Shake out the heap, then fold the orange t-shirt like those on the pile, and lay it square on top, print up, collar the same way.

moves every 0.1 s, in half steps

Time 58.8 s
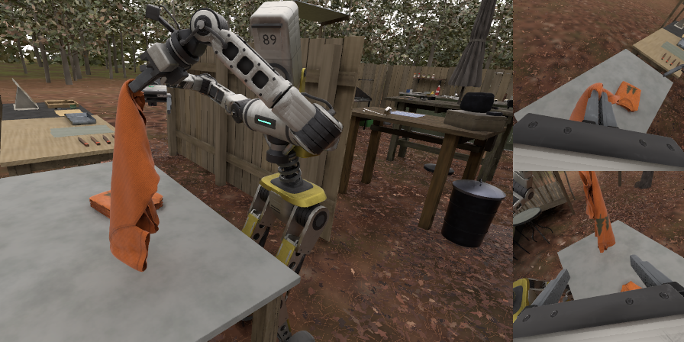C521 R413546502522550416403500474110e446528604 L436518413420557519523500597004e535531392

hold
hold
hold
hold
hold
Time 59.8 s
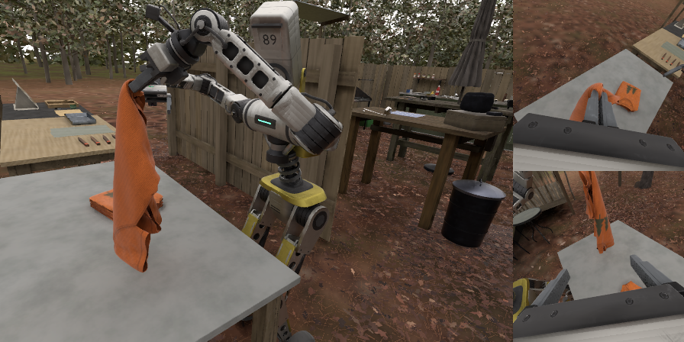C521 R413546502522550416403500474110e446528604 L436518413420557519523500597004e535531392

hold
hold
hold
hold
hold
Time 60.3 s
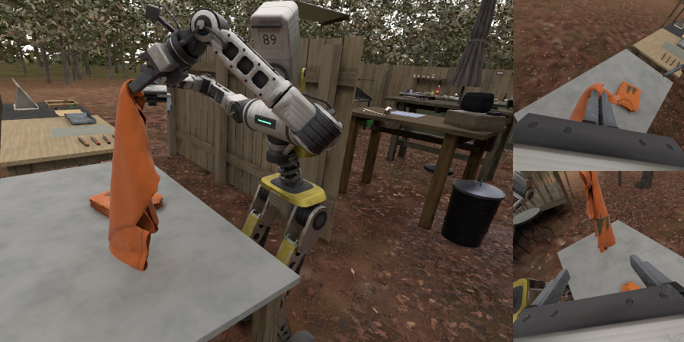C521 R413546502522550416403500474110e446528604 L436518413420557519523500597004e535531392

hold
hold
hold
hold
R496502502500502500500
R492506505498506498500
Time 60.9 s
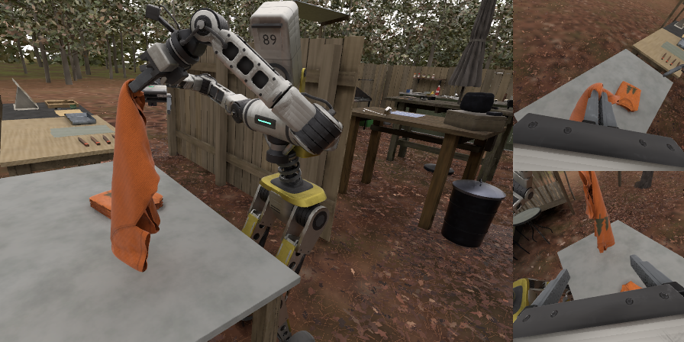C521 R413546503522550416403500475110e446528604 L436518413420557519523500597004e535531392

R485510509496510498500e505518510
R481516511494512498500e507524513
R479520509492512497500e505536514
R480522507490514495500e503546514
R480526501490514495500e501546510
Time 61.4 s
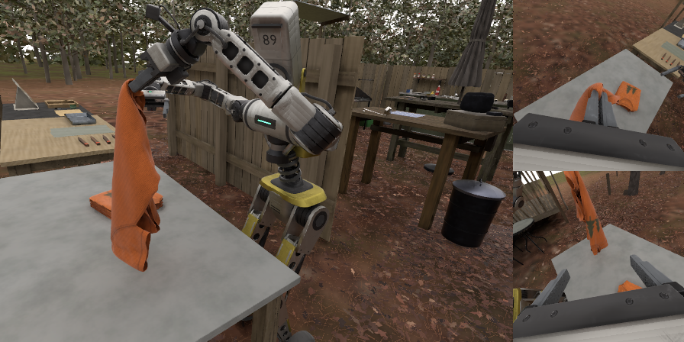C521 R408551505514544411401502485110e447537607 L436518413420557519523500597004e535531392

R483530491488514493500
R487532481486512493500e492560501
R494528468486508493500e488562493 Le504496500
R501526454486504493500e481560485
R512522441486500495500e476556474
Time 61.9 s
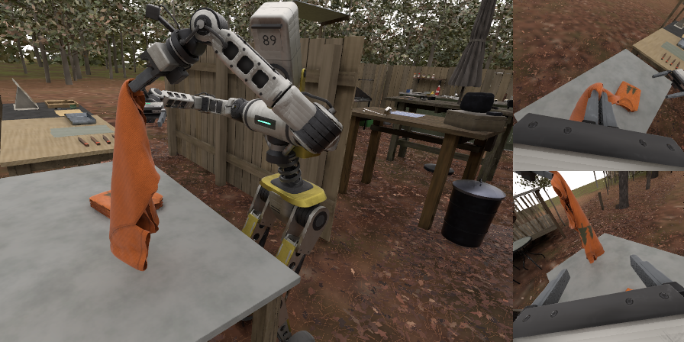C521 R405558498508532406400507494110e445552606 L436518413420557519523500597004e536531392

R521520431486498497500e472552466
R529510424488496499500e469542460
R538504418488492499500e465534454
R545498419490490501500e465526452
R549494423492488503500e467518452
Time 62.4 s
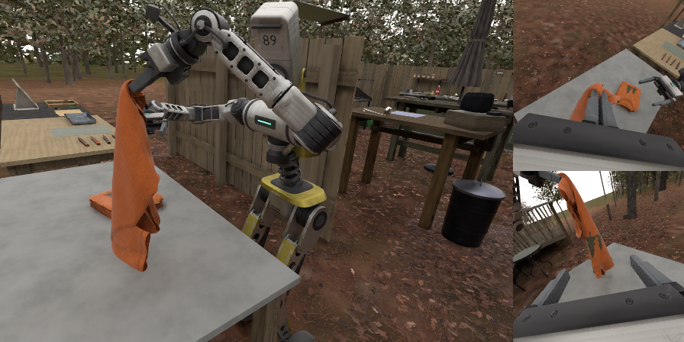C521 R414561477514521403401507487110e436564595 L436518413420558519523500597004e536531392

R553492429494488504500e469510452
R550492437496488506500e473504456
R547492449496490506500e477498458
R541492459496490506500e482496471
R532494470498492504500
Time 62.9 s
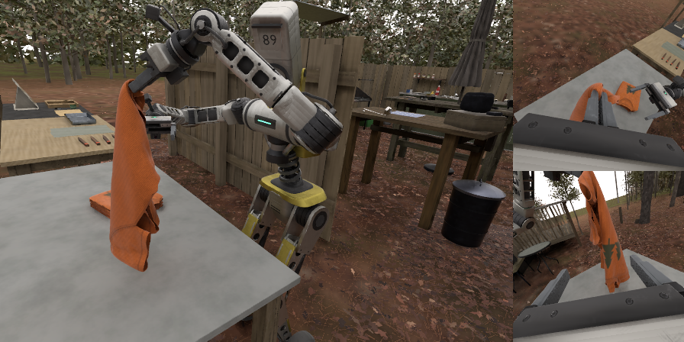C521 R428559461524518404403502476110e429565583 L436518413420557519523500597004e536531392

R521496481500496502500
R513498491500498502500
hold
hold
hold
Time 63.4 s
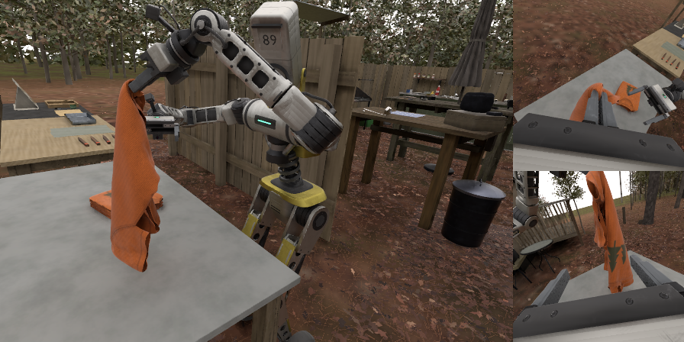C521 R431559459525518405403500474110e428565581 L436518413420557519523500597004e536531392

R505504486500500496490
R510510471501502492471
R517516453501502486500
R520520443501502482481e483502453
R520520441501504480500
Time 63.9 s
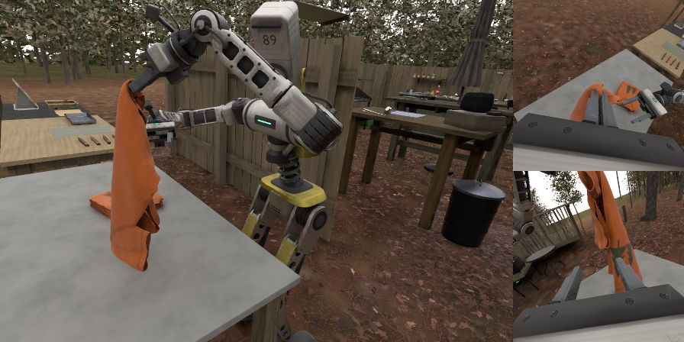C521 R435562448526516405404511475062e425566573 L436518413420558519523500597004e536531392

R520518443501504482481
R520516447503502482500
R517512449503502482497
R513510453501502488500
R513510455500502494500
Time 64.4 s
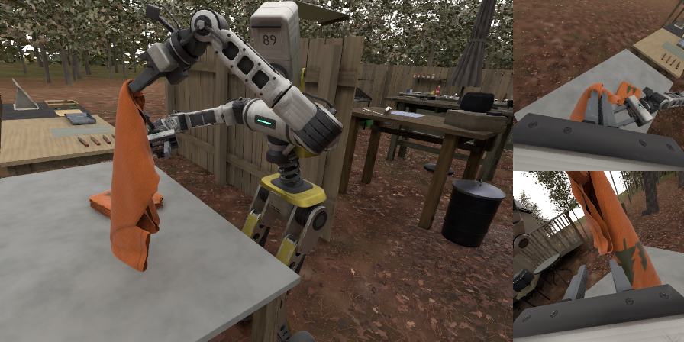C521 R439566434526513404406525478040e422566559 L436518413420558519523500597004e536531392

R513506459
R511506461
R509506462
R508506464
R506502472e498488472
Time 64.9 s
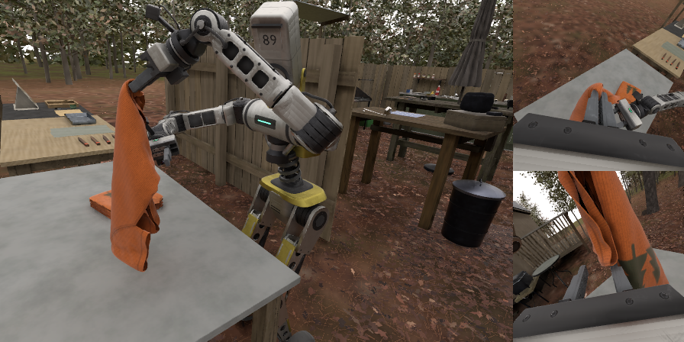C521 R442568423526513404406526478040e422565548 L436518413420558519523500597004e536531392

R503500482
R501500492
hold
R500500500
hold
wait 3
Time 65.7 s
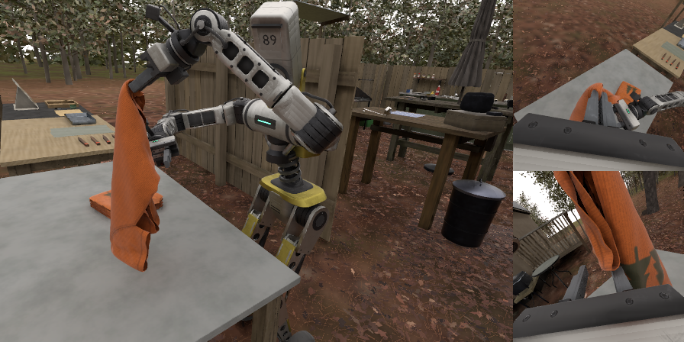C521 R443568422526513404406526478040e421564546 L436518413420557519523500597004e536531392

R500500500500500500460
hold
hold
hold
hold
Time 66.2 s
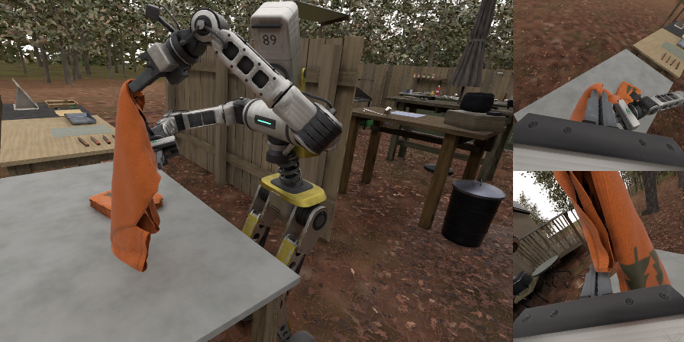C521 R443568422526514404406526478002e421564546 L436518413420557519523500597004e536531392

hold
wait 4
R500500500500500500530
hold
hold
hold
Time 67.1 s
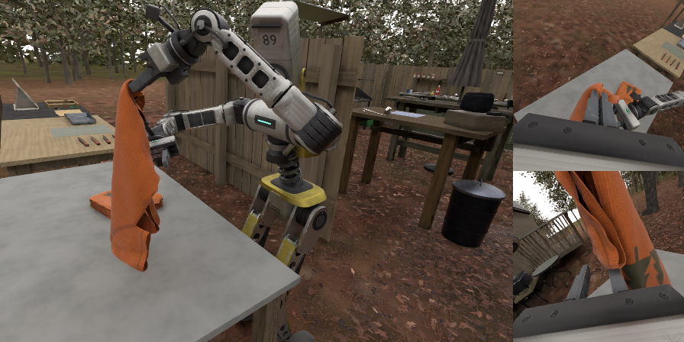C521 R443568422526514404406526478032e421564546 L436518413420557519523500597004e536531392

hold
hold
hold
R498500500500498502500
R494502498500494504500
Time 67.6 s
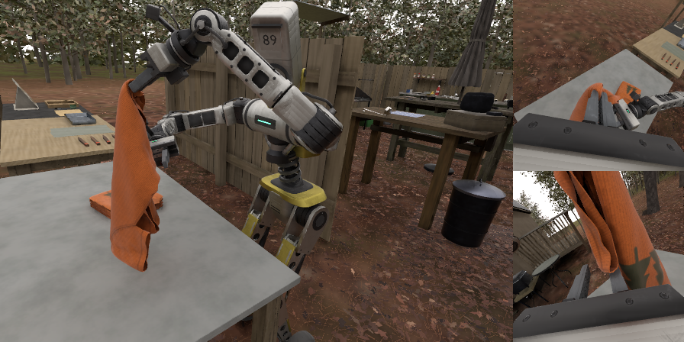C521 R442568421527514405406525477032e422565546 L436518413420557519523500597004e536531392

R492504497498488506500
R492504497495484508500
R492502499495484508500
R492500499497484508500
R494500502495484510500
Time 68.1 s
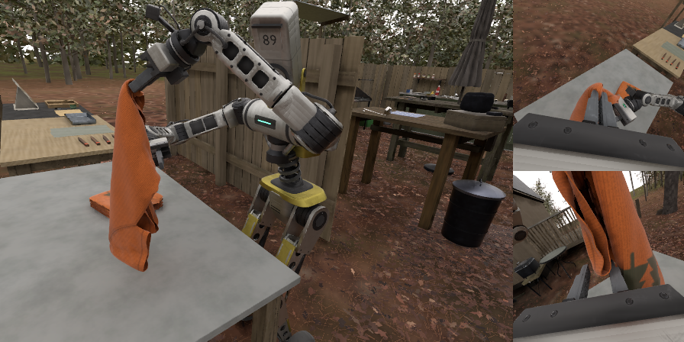C521 R440568421539513409409517463032e425575542 L436518413420557519523500597004e536531392

R496502502495484510500
R496502502497484508500
R498500502497484508500
R498498504495486508500
R498496504493490508500
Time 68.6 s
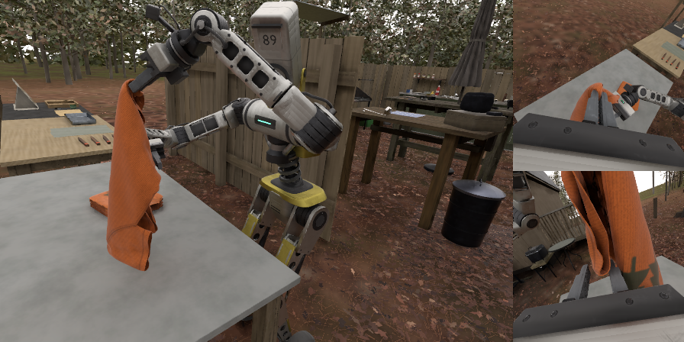C521 R439568422551513415414508450032e427578537 L436518413420557519523500597004e536531392

R498488504494494506500
R498482506494496506500
R498474506494496506500
R500472506496496504500
R500474504496496504500
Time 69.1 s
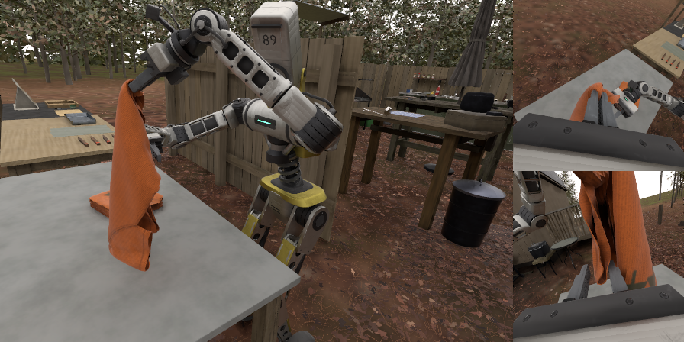C521 R439562423554511416416502446032e427577537 L436518413420557519523500597004e536531392

R500480502496498504500
R502490502
hold
R500500500
hold
hold
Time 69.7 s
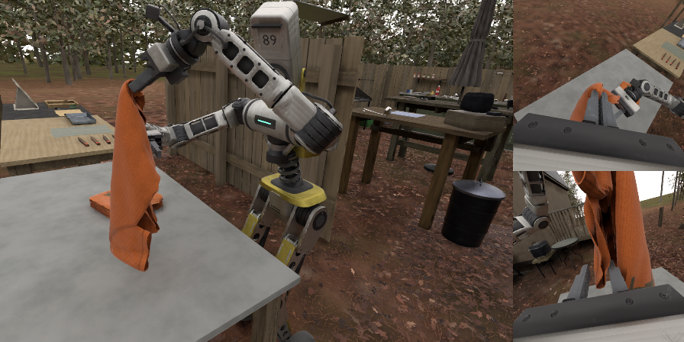C521 R439561424554510417416500446032e426576536 L436518413420557519523500597004e536531392

hold
hold
hold
R500500500500500500468
hold
hold
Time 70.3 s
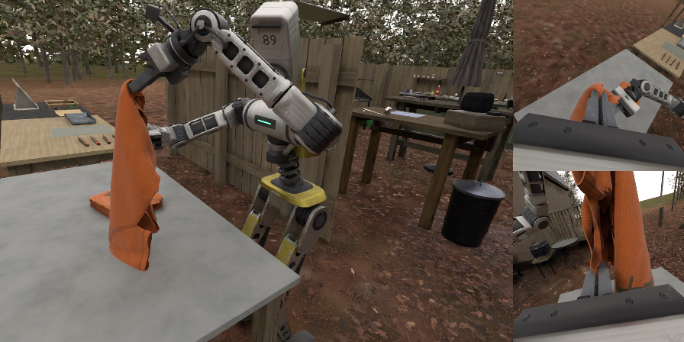C521 R439560424554510417416500446003e426576536 L436518413420557519523500597004e536531392

hold
hold
hold
hold
hold
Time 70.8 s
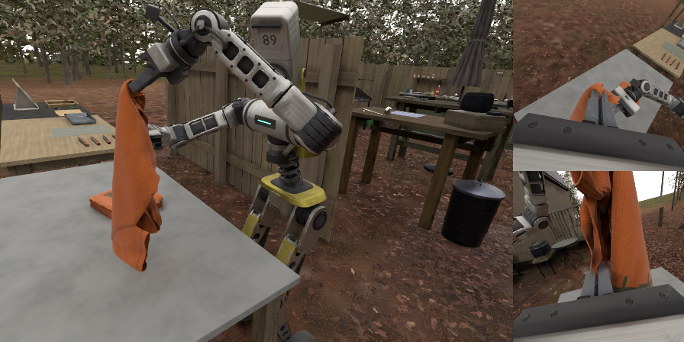C521 R439560424554510417416500446003e426576536 L436518413420557519523500597004e536531392

hold
hold
hold
hold
hold
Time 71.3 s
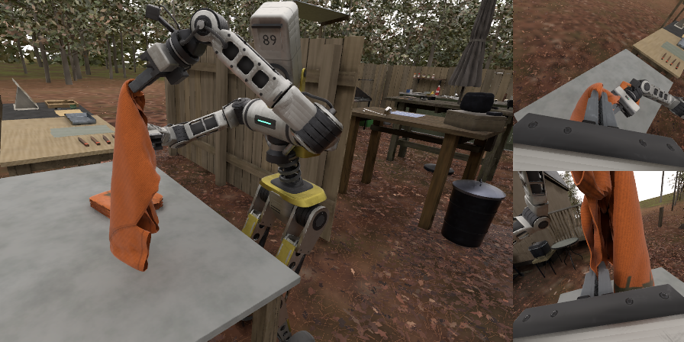C521 R439560424554510417416500446003e426576536 L436518413420557519523500597004e536531392

hold
hold
hold
hold
hold
hold
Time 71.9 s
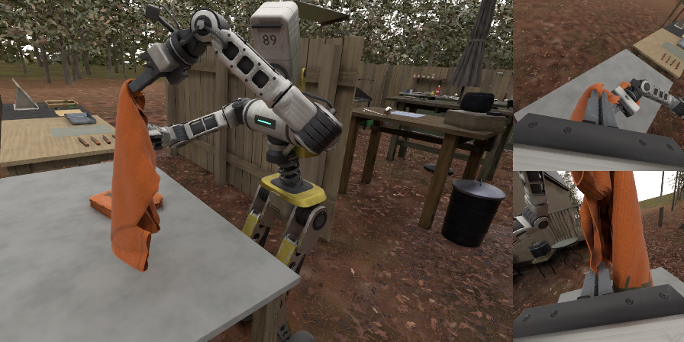C521 R439560424554510417416500446003e426576536 L436518413420557519523500597004e536531392

R493496512502500500500 L502498498500502500500
R486490523506498502500e489480519 L504498498500504500500
R478480537508498507500e484468527 L508496499500506500500
R473474544509498509500 L510496497500508500500
R471470546511498509500 L510496495500508500500
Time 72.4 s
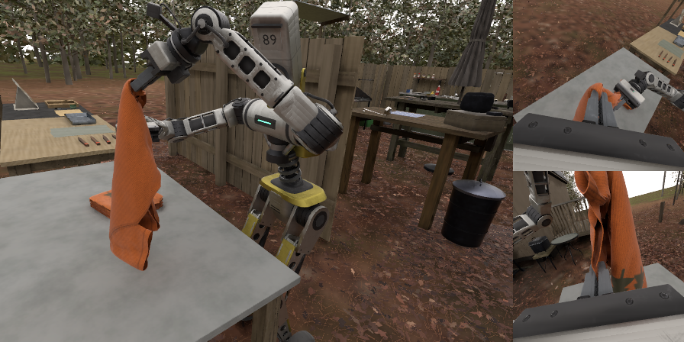C521 R434557431554517418417499445003e424571542 L438517412421558522527500596004e536531392

R473470542514498507500 L510496495500508500500
R475468538514498507500 L512496497500508502500
R480466537512498507500 L512496497500508500500
R484464531511498509500 L512496497500508500500
R486462525511498509500 L510496497500508500500
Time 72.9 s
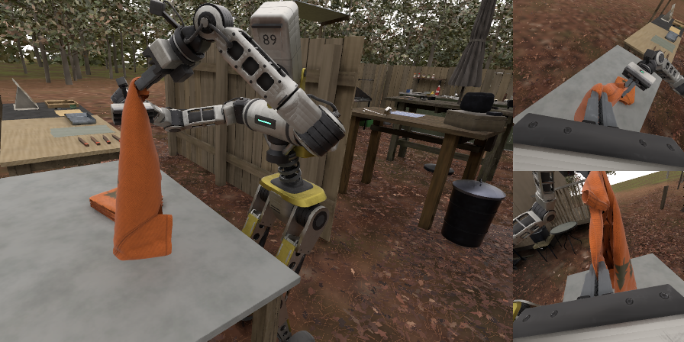C521 R428548441554530422418500443003e421561546 L441516411423557528534500594004e537532391

R491460519511498509500 L512498497500508500500
R493458518511498509500e496454500 L512498497500510500500
R495456516513498509500e497448492 L512496497500510500500
R495454516513498509500e499450490 L512496497500510500500
R497452514511498509500 L514496499500510500500
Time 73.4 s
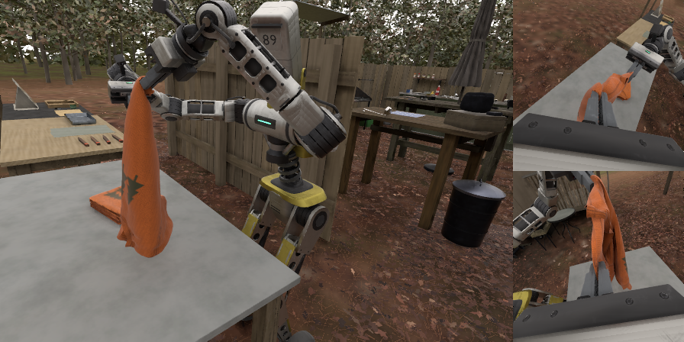C521 R426536446552544427419500442003e420548545 L444516411426558535543500590004e538533391

R497450514511498509500 L514498499500510500500
R497448512513498509500 L512500499500510500500
R497444510513498509500 L512498499500510500500
R499442508511498509500 L514498499500510500500
R499442508511500509500 L514498499500510500500
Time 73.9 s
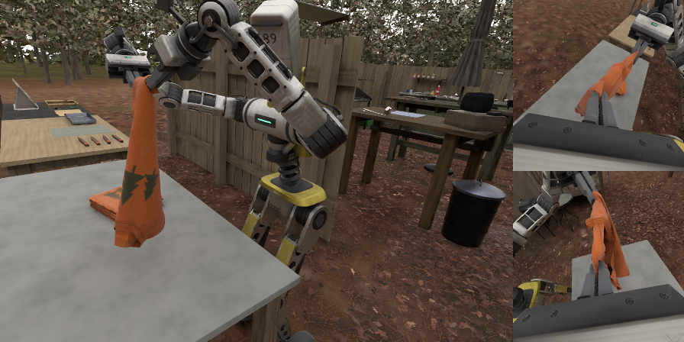C521 R425522449550556434420500440003e422534538 L448515410429557542551500586004e539533390

R500452506510500507500 L512498499500508500500
R500464504506498504500 L508500501500506500500
R500482502 L504500500
R500494502
R500498502500500500500
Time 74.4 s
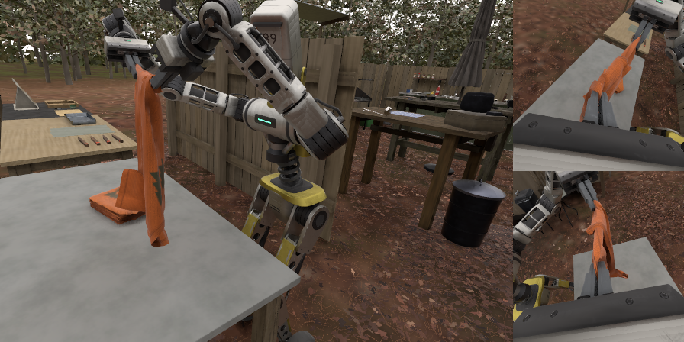C521 R425514450548561437420500440003e425526534 L449515410431557545555500584004e539533390

hold
R500500500
hold
hold
hold
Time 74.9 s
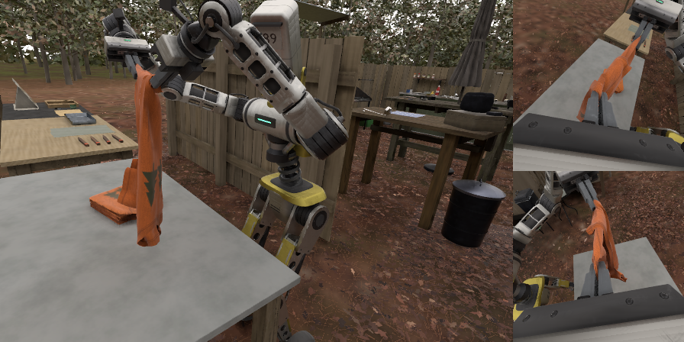C521 R425514450548561437420500440003e425526534 L449515410431557545555500584004e539533390

hold
hold
hold
hold
hold
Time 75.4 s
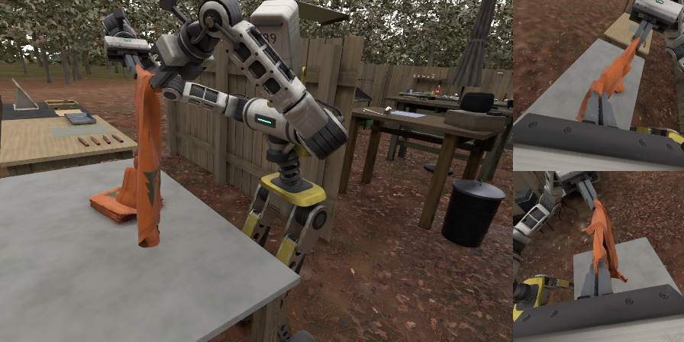C521 R425514450548561437420500440003e425526534 L449515410431557545555500584004e539533390

hold
R502490502 L500510504502502502500
R506482504502500502500 L501520512
R508472507504500502500e514472497 L503532520504502504500
R509468509504500502500 L500538528504504506500
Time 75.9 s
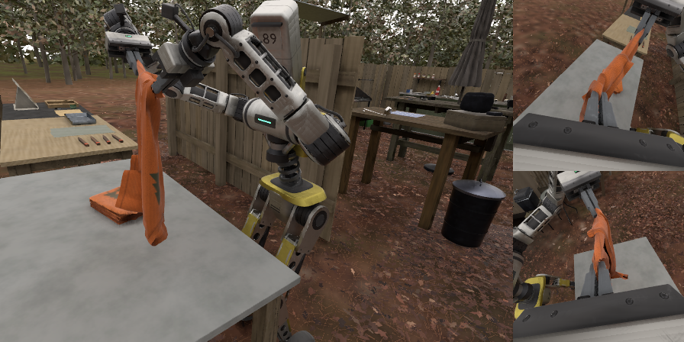C521 R426510451547562438420500440003e426523533 L449519413431555547556500583004e541537389

R509468509504500504500 L498542532506506506500
R509470509504500504500 L496540534506506506500
R509476509504500502500 L496538534506504506500
R511480509504500502500 L496536536506504506500e516526495
R511484509 L493534538505506508500
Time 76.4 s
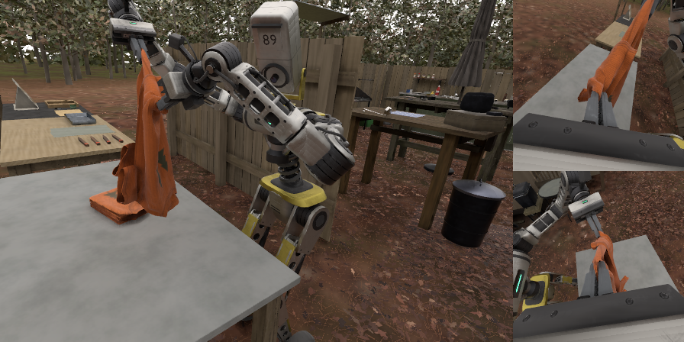C521 R429503453545566440420500440003e429517532 L448529422430548552560500580004e544547388

R511488509502500502500 L493532538505506510500
R507490511504500502500 L491532540507506511500
R507492509504500502500 L489528541509506511500
R509494509504500502500 L487526545509506511500
R509496509502500502500 L487524545509506509500
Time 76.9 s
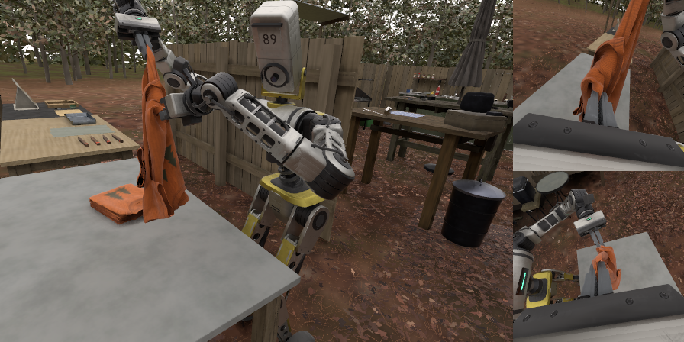C521 R432501455543569443420500440003e430514532 L445537434428536559564500577004e544555388

R508496507502500502500 L489520537508504507500
R506496504 L492514526504502506500
R504498502 L495506514502502504500
hold
hold
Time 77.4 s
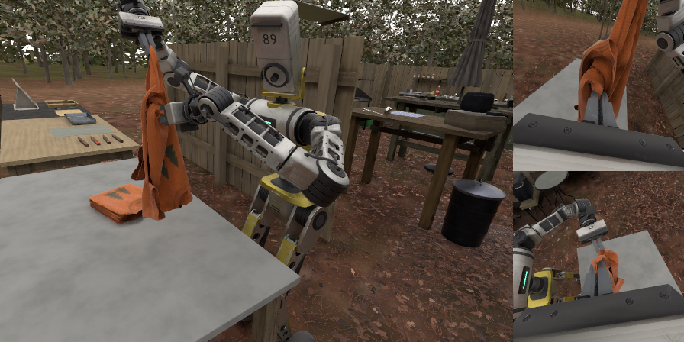C521 R433501456543571443420500440003e430514533 L443540440428530563566500575004e543559389

hold
hold
L500502500500500500540
L500502500500500500540
L500500500500500498540
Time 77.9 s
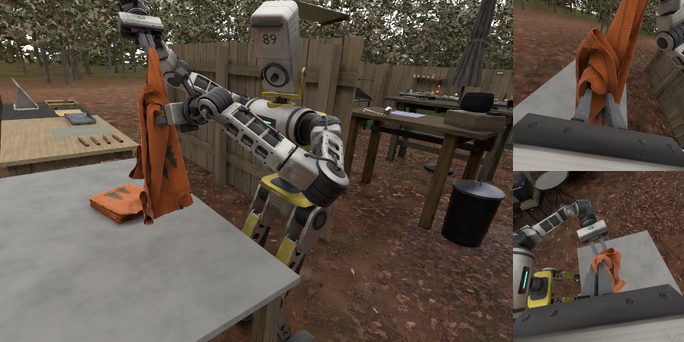C521 R433501456543570443420500440003e430514533 L443540440428530563566500575039e543560389

L500498500500500500511
hold
hold
hold
hold
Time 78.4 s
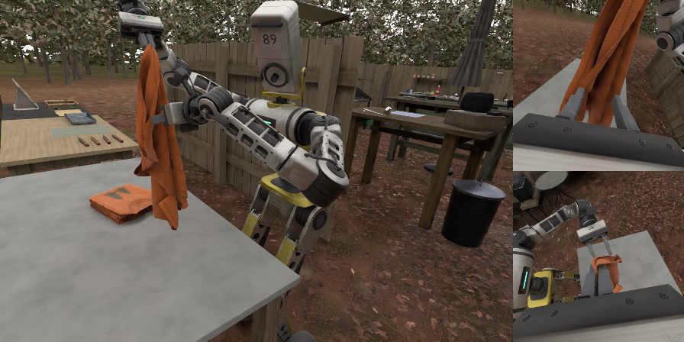C521 R433501456543570443420500440003e430514533 L443540440428530563566500575050e543560389

hold
hold
hold
hold
hold
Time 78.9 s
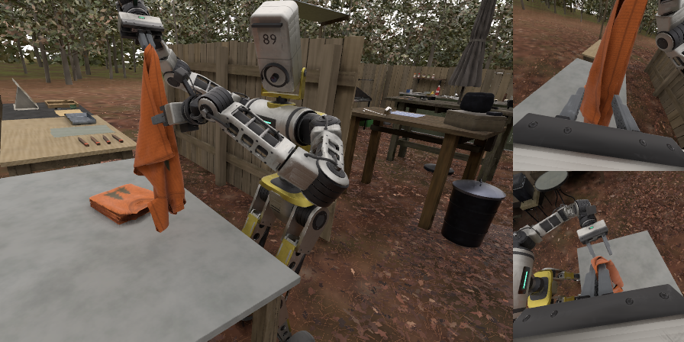C521 R433501456543570443420500440003e430514533 L443540440428530563566500575050e543559389

L502500498
L513502489
L526504476498498500500
L541506461498496500500e549498491
L551510451500496498500e567500490
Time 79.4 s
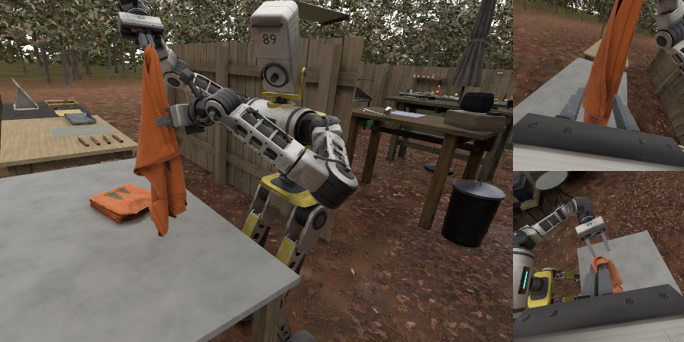C521 R433501456543570443420500440003e430514533 L449541435427531561565501576050e549560388

L554514447500494498500
L553518451498494498500
L555526458498494498500
L555536462496492496500
L555544464496490494500
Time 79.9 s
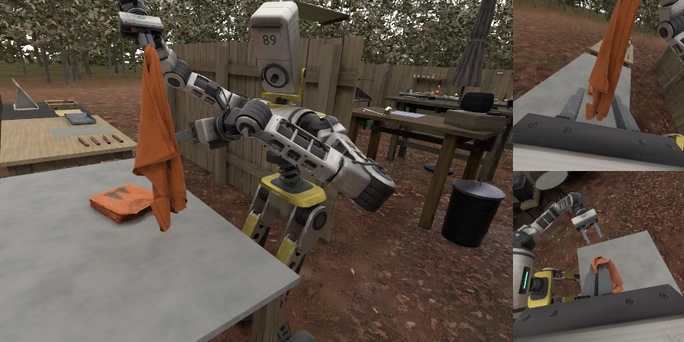C521 R433501456543570443420500440003e430514533 L464547422424534556560500580050e570561388

L552548467496492494500
L544542475496494496500
L531532484498496498500
L516518493
hold
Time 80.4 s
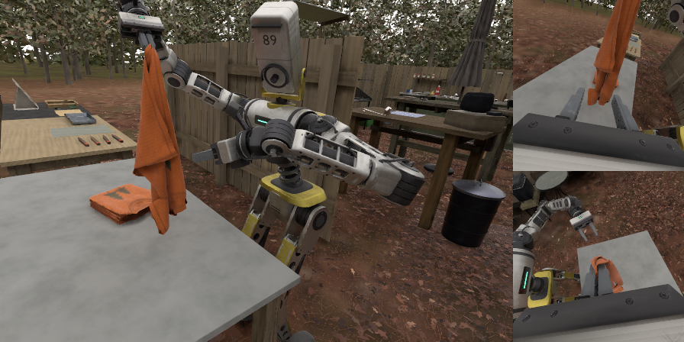C521 R433501456543570443420500440003e430514533 L474556417423537551555500583050e585558391

hold
hold
hold
hold
hold
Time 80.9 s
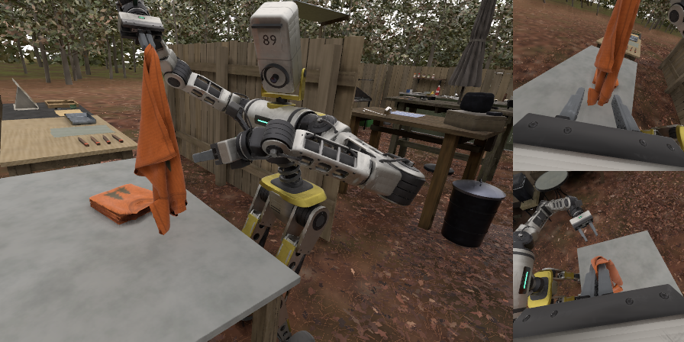C521 R433501456543570443420500440003e430514533 L474557416423537551555500583050e585558391

L500500500500498500500
hold
hold
hold
hold
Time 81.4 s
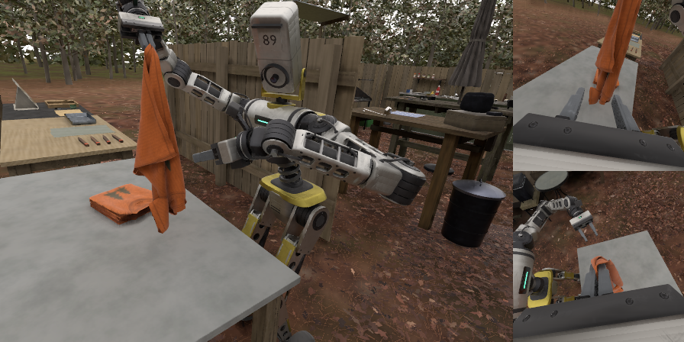C521 R433501456543570443420500440003e430514533 L474557416422537551555500584050e585558391

hold
hold
hold
hold
hold
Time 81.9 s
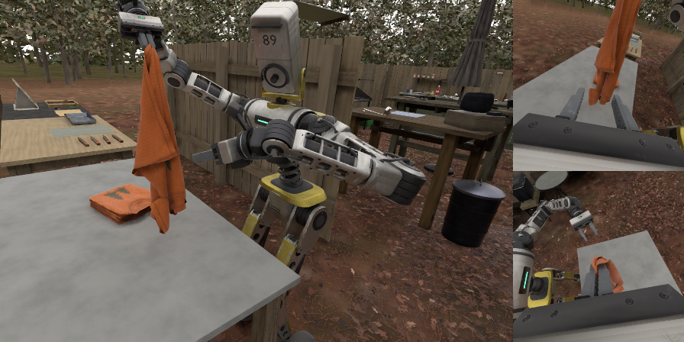C521 R433501456543570443420500440003e430514533 L474557416422537551555500584050e585558391

hold
hold
hold
hold
hold
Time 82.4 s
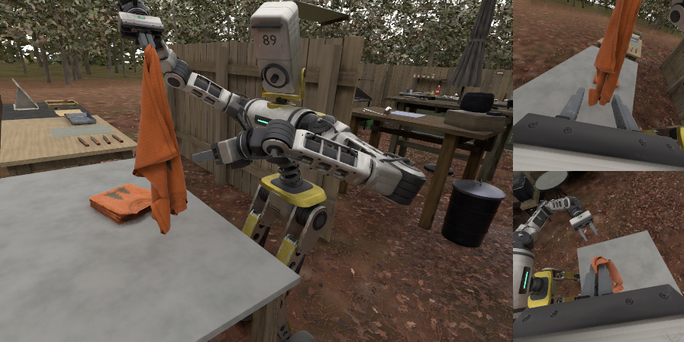C521 R433501456543570443420500440003e430514533 L474557416422537551555500584050e585558391

hold
hold
hold
hold
hold
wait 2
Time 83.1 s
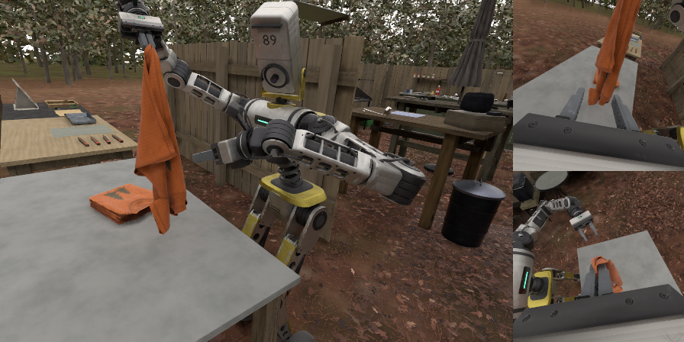C521 R433501456543570443420500440003e430514533 L474557416422537551555500584050e585558391

hold
hold
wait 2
R500500498500504500500
R498500496500508500500 L500502502500496500500
R497500492500512500500 L500502504500494500500
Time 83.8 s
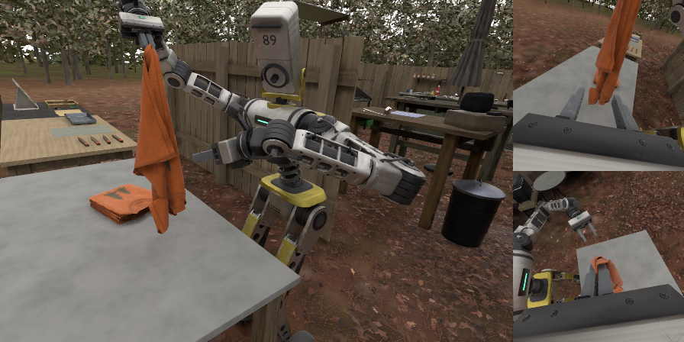C521 R433501456541570442419500442003e430514534 L474557417422537550554500584050e586558391

R497498490500516500500 L500502506500492502500
R497498490500518500500 L500502504500490502500
R495500490500518500500 L500502504500490502497
R495500490500518500500 L498502504500492500500
R497500488500518500500 L498502504502492500500
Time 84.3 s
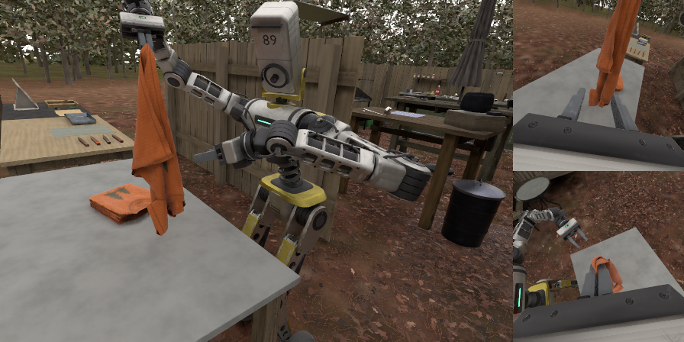C521 R432501453531571437410500456003e430514535 L473557418418536543547500588047e588556392

R495500488498518500500e499494512 L500502504500492502500
R497500490498516500500 L500502504500490502500
R497498492500518500500 L500502506500490500500
R495498490500518500500 L500502504500492500500
R495500490500518500500 L500502504502492502500
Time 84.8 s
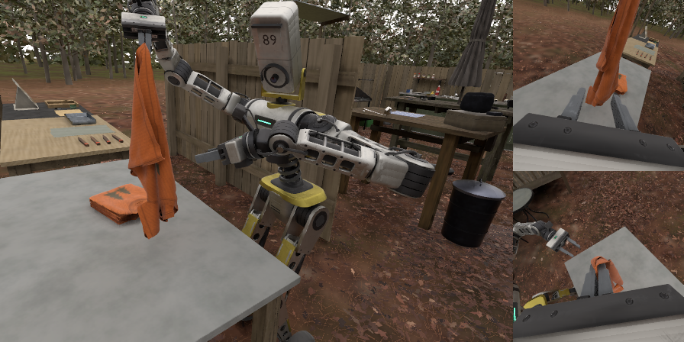C521 R431501450520570432404500471003e430513537 L473558419414536536539501592047e591554393

R495500490500518500500 L498502504502490502500
R495500490500518500500 L500502504500490502500
R497500490500516500500 L500502504500492502500
R497500490500518500500 L500502504500492500500
R497500490500518500500 L500502504500492500500
